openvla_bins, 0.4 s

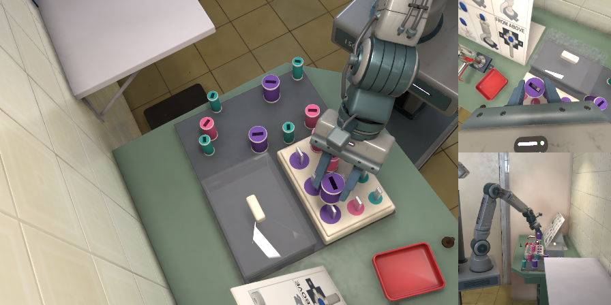R 170 56 721, -17 77 62, -84 -44 32, 37. Camera 874, -13 -40 -91

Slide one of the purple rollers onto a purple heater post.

131 141 132 125 122 110 0
